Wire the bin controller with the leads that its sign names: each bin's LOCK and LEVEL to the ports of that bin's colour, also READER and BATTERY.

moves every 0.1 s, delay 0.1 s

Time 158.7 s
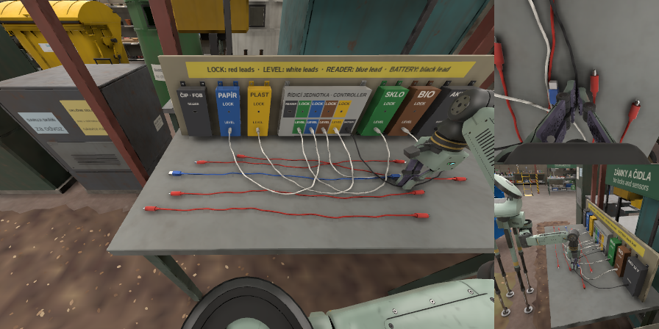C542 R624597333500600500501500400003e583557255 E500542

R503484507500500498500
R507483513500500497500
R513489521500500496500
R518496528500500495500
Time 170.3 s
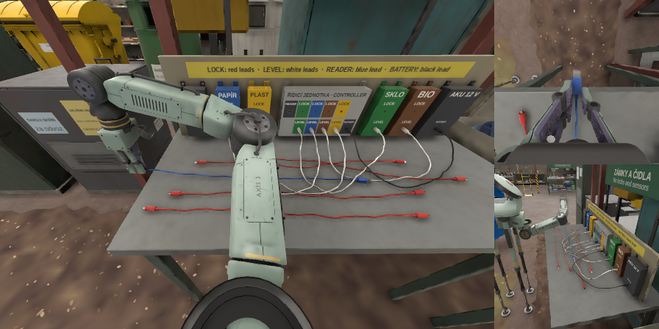C542 R409589347494600500502500600014e499550331 E500542

R468500496
R471500496500499500500
R478499497
R486500498
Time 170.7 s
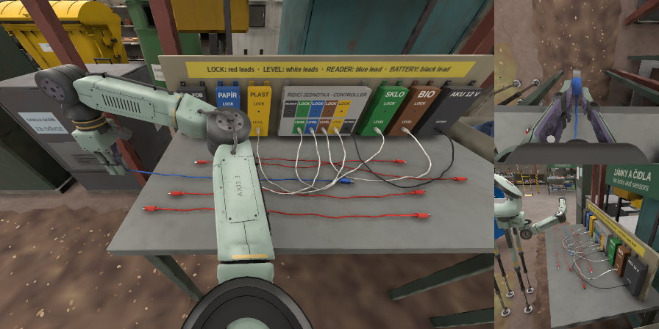C542 R395588346494600500500500600014e485550330 E500542

R493500499
hold
hold
hold
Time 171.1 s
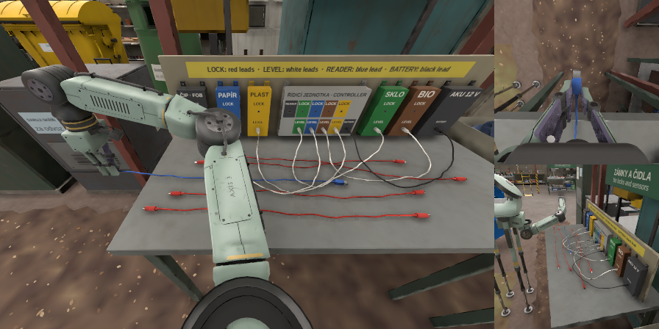C542 R391588345493600500500500600014e481550329 E500542

R503496502500502500500
R506491504500506500500
R511483507500511500500
R515477510500515500500e511484496
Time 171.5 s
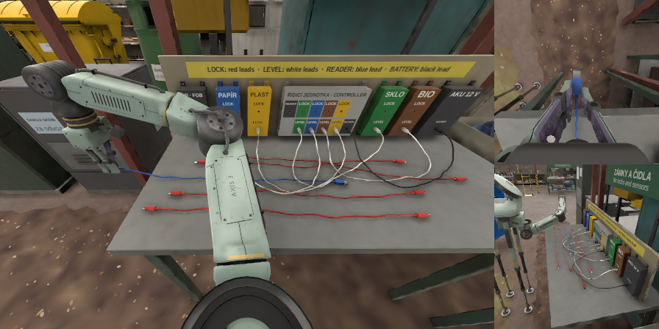C542 R393586346493600500507500600014e482549329 E500542

R517474511500517500500
R517473512500518500500
R517473512500518500500
R518472512500518500500
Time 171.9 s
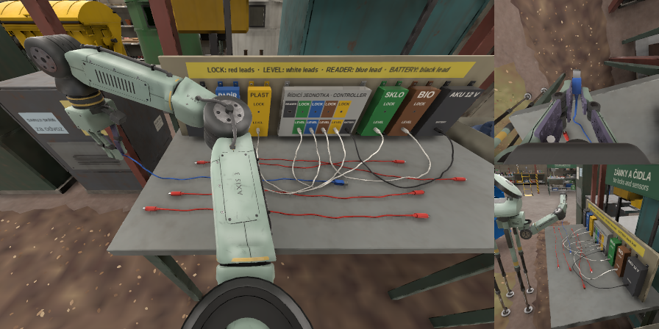C542 R401574351493600502533500595014e487543327 E500542

R518473512500517500500e508483492
R519473513500518500500
R519475513501518499500
R520477514500518499500
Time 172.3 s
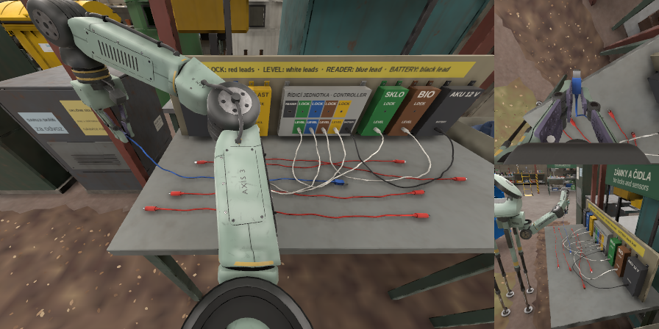C542 R409562357494600504557500582014e490536324 E500542

R522483515500518500500
R525489517500518500500
R527494519500518500500e516494497
R528498519500518500500
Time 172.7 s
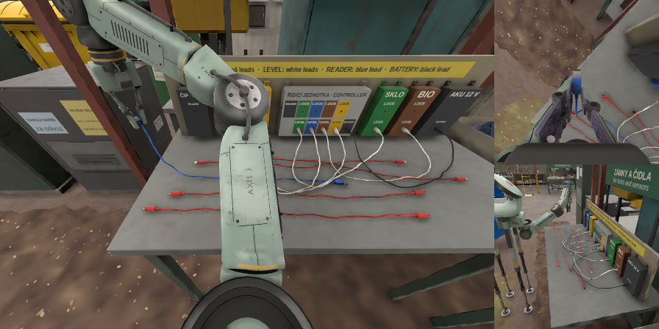C542 R419555364495600505577500564014e494532322 E500542

R530500520501518500500
R529500520501517500500
R529500520500518499500
R528501520500519499500e512498497
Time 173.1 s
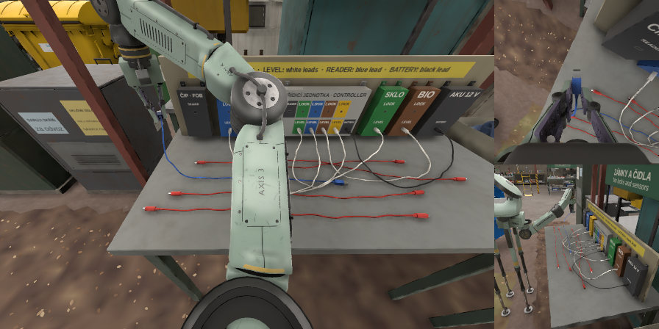C542 R432555372497600507592500540014e502531322 E500542

R527505519500518500500e513499498
R526508517500517500500e514502499
R523514518500516500500e513505501
R519519518500515500500
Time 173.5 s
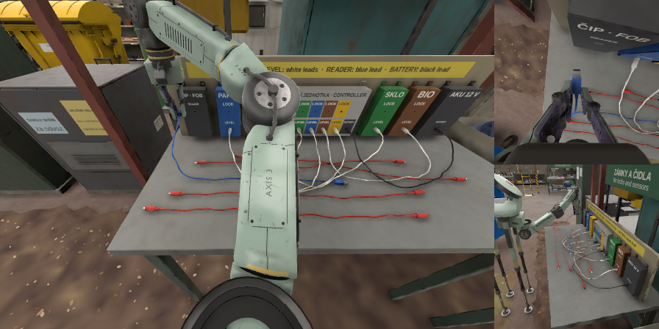C542 R444558380499600507599500514014e507531321 E500542

R512517517500510500500
R506513517501506500500
R502507514
R500503509
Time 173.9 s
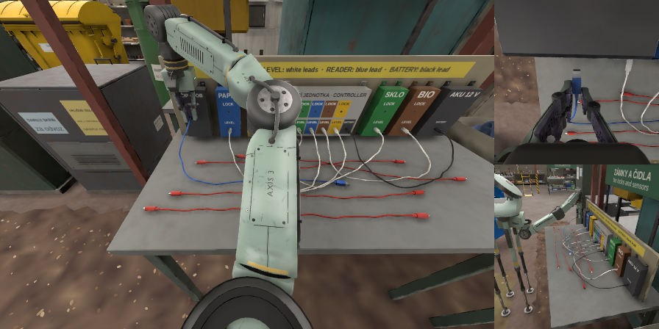C542 R449565388500600508600500500014e509535323 E500542

R500500505
R500500502
R500500501
hold
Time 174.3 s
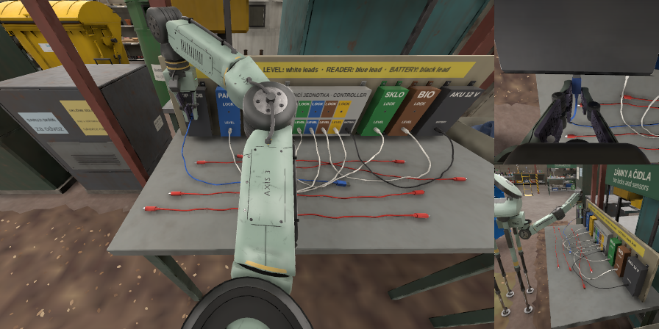C542 R449565390500600508600500500014e508536324 E500542

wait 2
R500500502
R500500504
R500500505
R500500506
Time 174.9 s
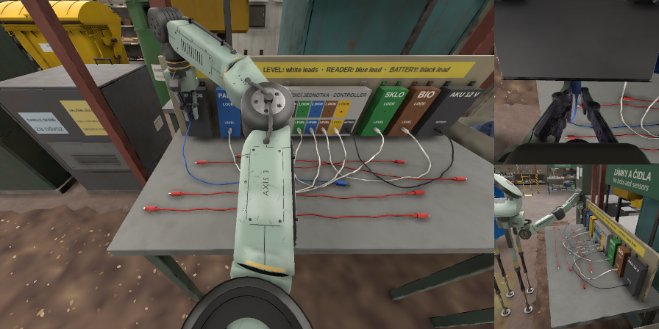C542 R449565391500600508600500500014e507536324 E500542

R500500506
R500500506501500500500
R500500508
R500500509502500500500
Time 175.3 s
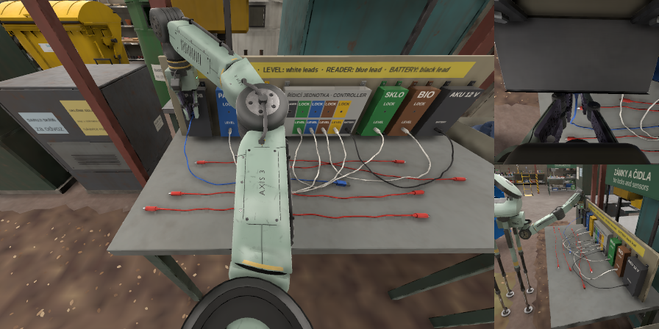C542 R449565393500600508600500500014e504537325 E500542

R500501510
R501501510
R501500508
hold
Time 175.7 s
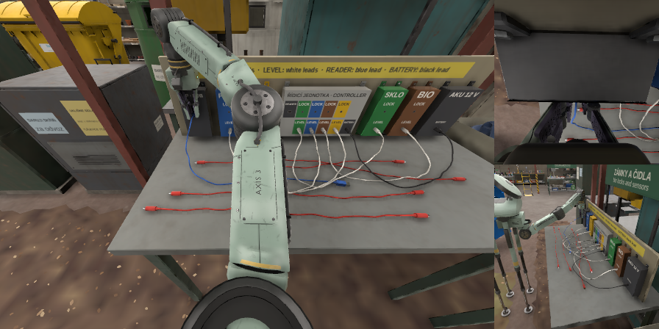C542 R449565395500600507600500501014e502537325 E500542

hold
R500500503502501500500
R500500499501501500510
R501500499500500500509
R501500499
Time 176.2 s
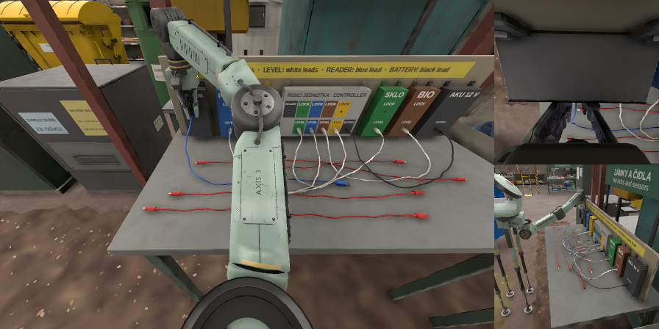C542 R449565394500600507600500500014e502537325 E500542

hold
hold
R500496498e501495497
R500492494e502492495
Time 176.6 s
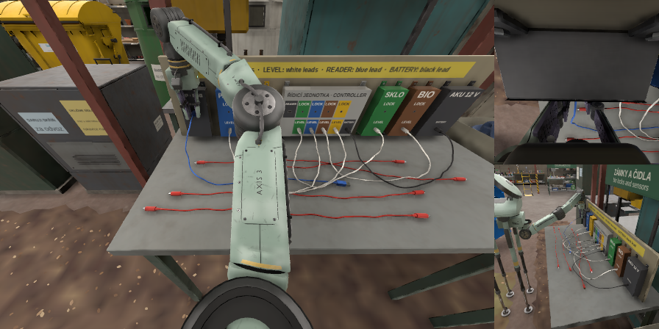C542 R449565394500600507600500500023e503537325 E500542

R501485486500501501500
R504482477500502501500
R513483472500505500500
R523488472500509500500
